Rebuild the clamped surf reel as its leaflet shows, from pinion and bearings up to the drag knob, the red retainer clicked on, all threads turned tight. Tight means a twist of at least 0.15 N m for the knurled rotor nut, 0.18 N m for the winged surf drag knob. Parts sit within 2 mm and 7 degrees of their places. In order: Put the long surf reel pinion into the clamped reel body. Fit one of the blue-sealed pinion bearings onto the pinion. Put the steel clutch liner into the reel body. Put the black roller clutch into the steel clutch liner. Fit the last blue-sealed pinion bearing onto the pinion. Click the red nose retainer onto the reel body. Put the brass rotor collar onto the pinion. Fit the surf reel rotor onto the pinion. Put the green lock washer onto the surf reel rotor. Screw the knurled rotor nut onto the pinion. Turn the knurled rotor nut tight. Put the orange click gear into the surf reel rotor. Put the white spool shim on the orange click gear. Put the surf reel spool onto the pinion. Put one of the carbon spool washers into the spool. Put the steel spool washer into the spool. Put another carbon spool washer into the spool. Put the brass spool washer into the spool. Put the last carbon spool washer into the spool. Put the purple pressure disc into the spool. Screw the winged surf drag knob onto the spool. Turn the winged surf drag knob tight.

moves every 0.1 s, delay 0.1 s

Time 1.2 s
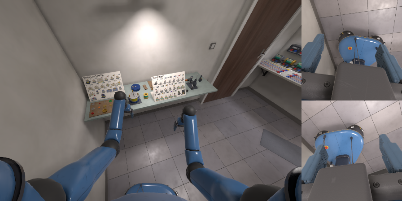C548 R557687346500600500600500498094e554653270 L448681372500600500600500498094e446642295

hold
R500497500 L500497500
R500490500e500491500 L500490500e500491500
R500483500e500482499 L500483500e500482500
R500483499e500481499 L500482499e500481499
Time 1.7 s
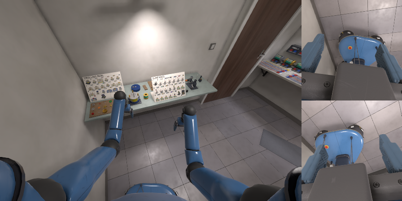C548 R557686346500600500600500498094e554654270 L448680372500600500600500498094e446643294

R500489499e500487499 L500488499e500487499
R500495499
hold
L500500500
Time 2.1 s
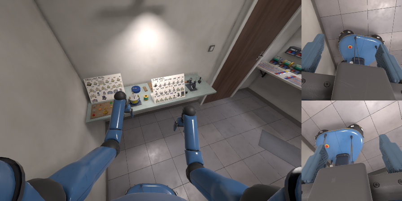C548 R557687346500600500600500498094e554653270 L448681372500600500600500498094e446641295

R500499501
hold
hold
B501501499
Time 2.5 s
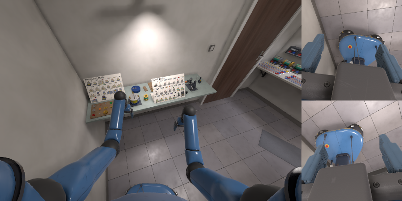C548 R557687346500600500600500498094e554653270 L448681372500600500600500498094e446642294

B503502498
B506503498
B508504497
B509505496
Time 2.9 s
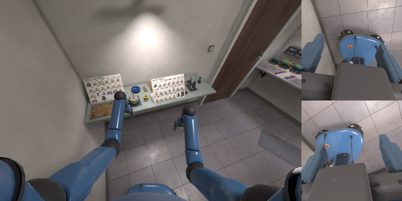C548 R557686346500600500600500498094e554653271 L448681372500600500600500498094e446642295

B511506495
B513507494
B515509493
B516510492
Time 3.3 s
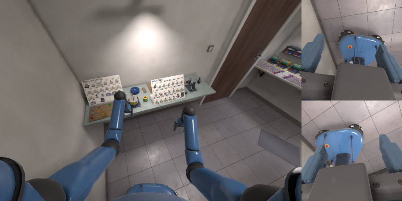C548 R557687346500600500600500498094e554653270 L448681372500600500600500498094e446642294

B518510491
B520511491
B522512490
B524513489
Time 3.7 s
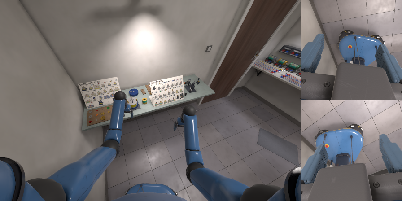C548 R557687346500600500600500498094e555653269 L448681372500600500600500498094e447642293

B525514488
B526515488
B527515487
B529516487
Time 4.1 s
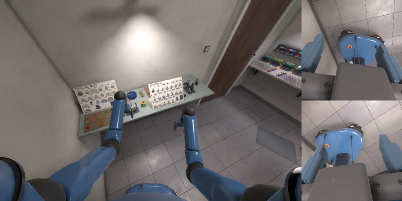C548 R557687346500600500600500498094e554653269 L448681372500600500600500498094e447642293

B530516486
B531517486
B532517485
B533518485
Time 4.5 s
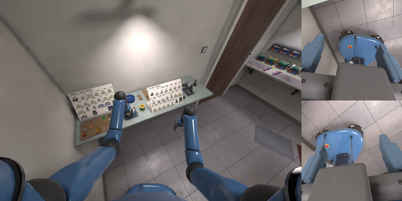C548 R557687346500600500600500498094e555653269 L448681372500600500600500498094e447642293

B533519484
B534519484
B535519484
B535519484
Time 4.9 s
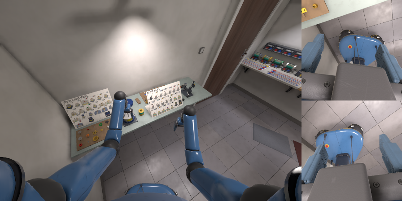C548 R557687346500600500600500498094e555653269 L448681372500600500600500498094e447642292

B535520483
B536520483
B536520484
B536520484
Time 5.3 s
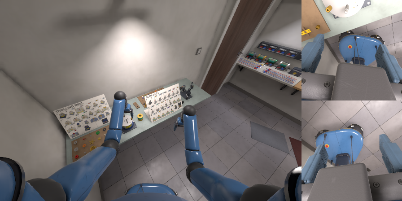C548 R557687346500600500600500498094e555653269 L448681372500600500600500498094e447642292

B536519483
B536519483
B535519484
B534519484
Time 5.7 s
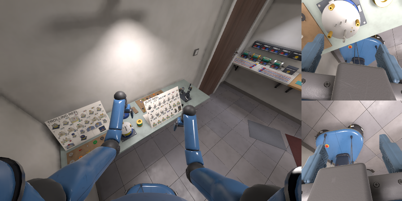C548 R557687346500600500600500498094e555653269 L448681372500600500600500498094e447642292

B534519484
B534519484
B533518485
B532518485
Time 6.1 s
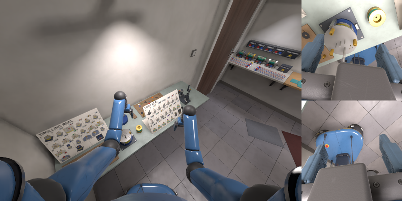C548 R557687346500600500600500498094e555653269 L448681372500600500600500498094e447642292

B530517486
B529516486
B529516487
B528515487
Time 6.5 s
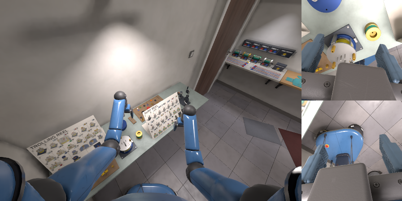C548 R557687346500600500600500498094e555653269 L448681372500600500600500498094e447642292

B526514488
B524514489
B523513490
B521512490
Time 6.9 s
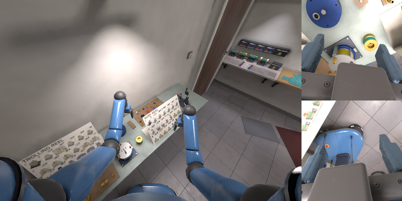C548 R557687346500600500600500498094e555653269 L448681372500600500600500498094e447642293

B519511491
B518510491
B517509492
B515508493
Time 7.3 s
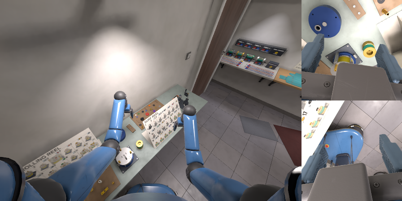C548 R557687346500600500600500498094e555653269 L448681372500600500600500498094e447642293

B512507494
B510506495
B509505496
B507504497
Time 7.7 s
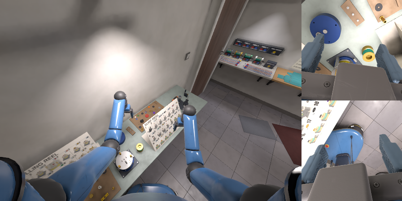C548 R557687346500600500600500498094e554653269 L448681372500600500600500498094e446642293

B505503498
B503502499
hold
hold
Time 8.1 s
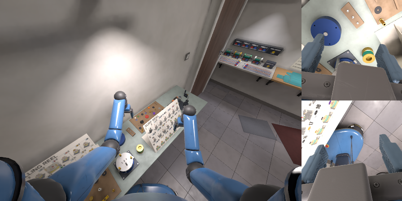C548 R557687346500600500600500498094e554653270 L448681372500600500600500498094e446642294

hold
L504504499500501500460
L509510499500503500460
L516519499500509500460
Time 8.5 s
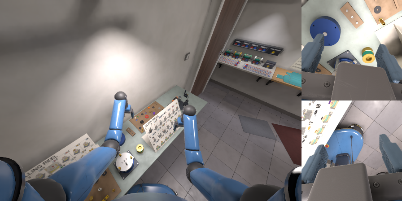C548 R557687346500600500600500498094e554653271 L449682372500600500600500496094e446642295

L523529498500516500500
L532538497500524500460
L538544497501530500460
L539548497501533500472
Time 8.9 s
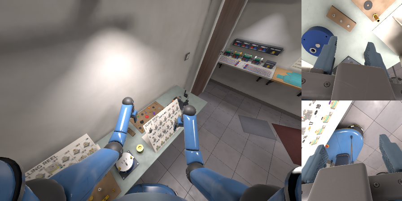C548 R557687346500600500600500498094e554653270 L461697371500600499595500467044e451643292

L537548497500533500500
L530543498500526499500
L521536499501517499500
L512525500501509500500
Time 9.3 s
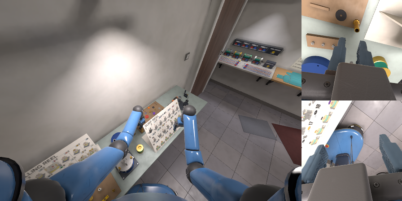C548 R557687346500600500600500498094e554653270 L476717370500600499572500431023e457641294

L505515500
L501507500
hold
hold
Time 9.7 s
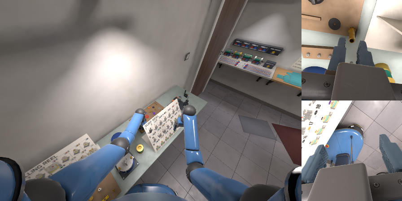C548 R557687346500600500600500498094e554653270 L478723370500600500569500427023e459639296

hold
hold
L500504500
L500509500
L500514500
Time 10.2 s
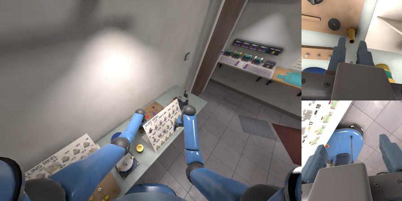C548 R557687346500600500600500498094e554653270 L478725370500600500569500427023e459639297

L500517500
L500513500
L500508500
hold
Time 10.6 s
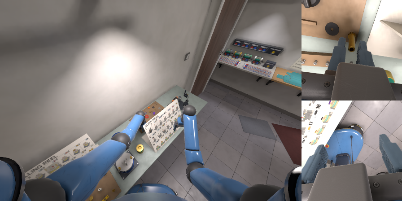C548 R557687346500600500600500498094e554653270 L478731370500600500569500427023e460635301

hold
hold
hold
L500500500500500499483
hold
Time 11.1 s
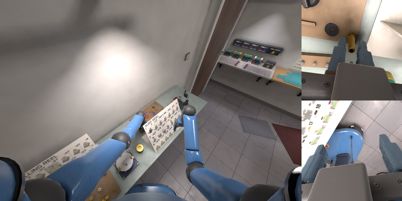C548 R557687346500600500600500498094e554653270 L478731370500600500569500427023e461634302

hold
hold
hold
hold
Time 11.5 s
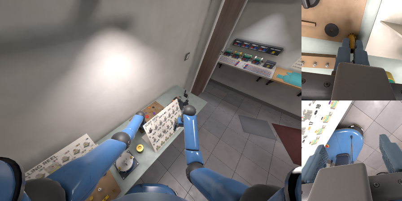C548 R557687346500600500600500498094e554653270 L478732370501600500569500427010e460634302

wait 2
L500494500
L500486501
L497475502500498500500
L493463505500495500500
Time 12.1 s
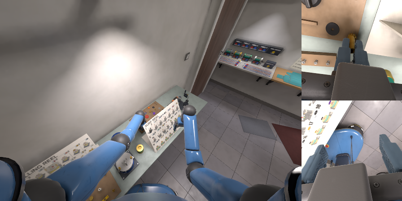C548 R557687346500600500600500498094e554653270 L478729370501600500569500427010e460636299

L487454512500489500500
L481449520500484500500
L476448525499481500500
L475451526499481500500
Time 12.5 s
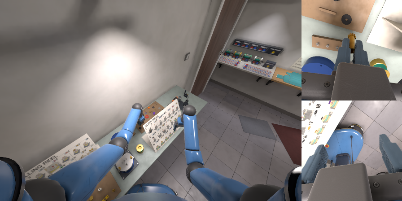C548 R557687346500600500600500498094e554653271 L472709376501600501579500439010e456638298

L477457524500484500500
L481465519500488500500
L488476513500493500500
L493486507
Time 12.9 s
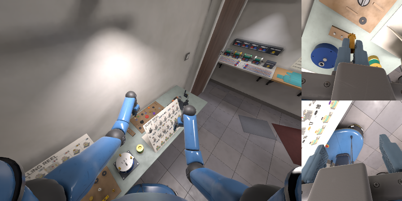C548 R557687346500600500600500498094e554653270 L463690385501600500592499460010e453631306

L497494502
hold
hold
L500500500
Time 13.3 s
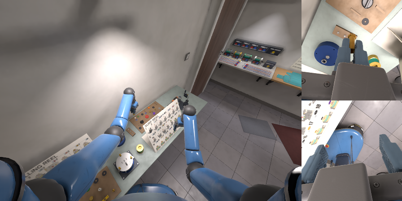C548 R557687346500600500600500498094e554653270 L461687388501600500593499462010e452630308

hold
B502498499
B504495499
B508492498
B511488497
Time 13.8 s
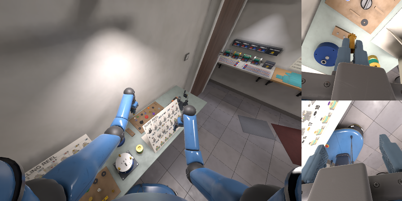C548 R558686346500600500600500498094e554653270 L461686388501600500593499462010e452630308

B514484495
B516481495
B519479494
B521476493
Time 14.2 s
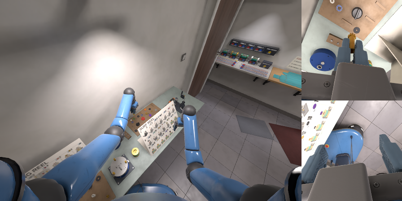C548 R557687346500600500600500498094e553653269 L461687388501600500593499462010e451630307

B523474492
B525471492
B527469492
B529467491
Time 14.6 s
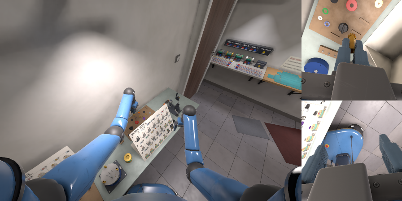C548 R558686346500600500600500498094e553653269 L461687388501600500593499462010e450630307

B531466490
B532464490
B532463490
B532463490
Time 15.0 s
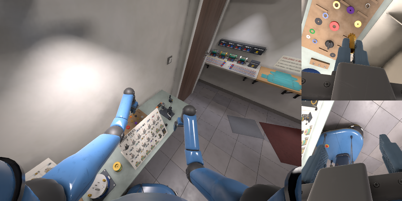C548 R557687346500600500600500498094e552653269 L461687388501600500593499462010e449629306

B532463490
B533463489
B532463489
B532464490
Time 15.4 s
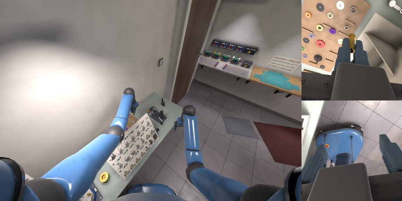C548 R557687346500600500600500498094e552653269 L461687388501600500593499462010e449630306

B531465491
B530466491
B528468491
B526470491
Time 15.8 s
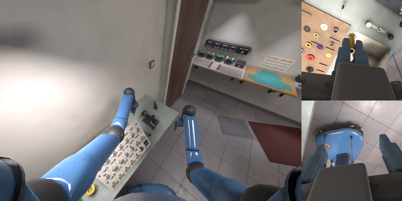C548 R557687346500600500600500498094e552653268 L460687387501600500593499462010e449629306

B525472492
B523474493
B520477494
B517480494
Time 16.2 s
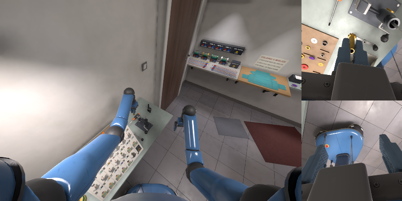C548 R557687346500600500600500498094e552653269 L460687388501600500593499462010e450629307

B515483495
B512487496
B509490497
B506493498
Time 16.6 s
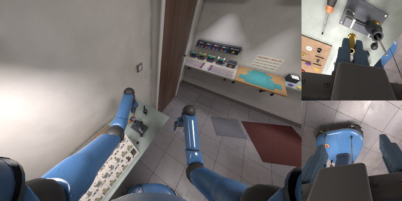C548 R557687346500600500600500498094e553653269 L460687387501600500593499462010e450629307

B504496499
hold
hold
hold
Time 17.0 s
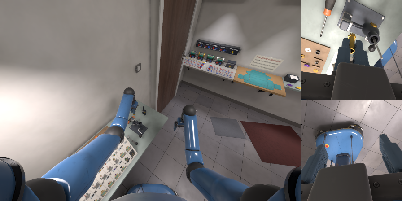C548 R557687346500600500600500498094e554653270 L460687388501600500593499462010e451629308

L502495497500499500500
L506491494500497500500
L512486490500494500500
L516482486500491500500
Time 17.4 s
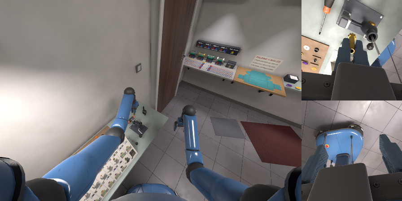C548 R557687346500600500600500498094e554653270 L462684386501600500594499465010e452631307

L517484483499491500500
L517488482499492500500
L517495482
L517500484
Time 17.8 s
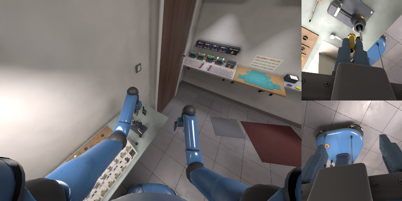C548 R557687346500600500600500498094e554653270 L470678379501600500597499477010e455635302

L513503488
L508503493
L503502497
L501500499
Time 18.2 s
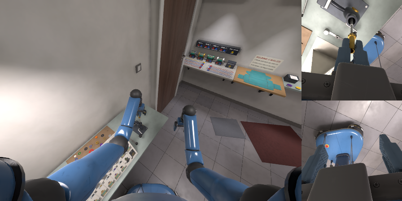C548 R557687346500600500600500498094e554653270 L475679374501600500597499477010e457638298

hold
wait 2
L499500501
L498502502
L499503501
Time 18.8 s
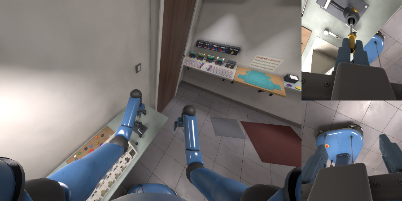C548 R557687346500600500600500498094e554653270 L475679374501600500597499477010e457638298

L499504500
L500505500
L500505500
L500505500
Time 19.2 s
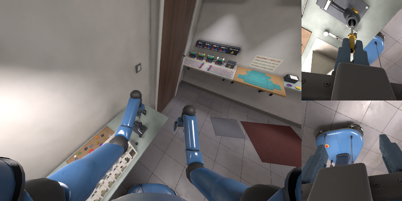C548 R557687346500600500600500498094e554653270 L475681375501600500597499477010e457638298

L500505499
L500505499
L500505500
L500505500
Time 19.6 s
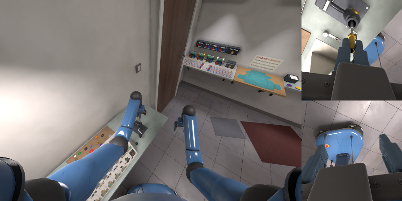C548 R557687346500600500600500498094e554653270 L475684374501600500597499477010e457638298

L500505500
L500505499
L500504499
L500505500
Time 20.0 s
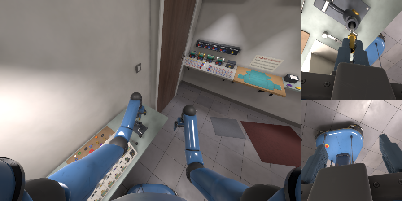C548 R557687346500600500600500498094e554653270 L475686374501600500597499477010e457639297

L500505500
L500505500
L500505500
L500505500
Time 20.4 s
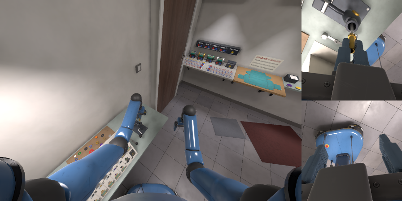C548 R557687346500600500600500498094e554653270 L475689375501600500597499477010e457639297

L500504500
L500504499
L500505499
L500505500
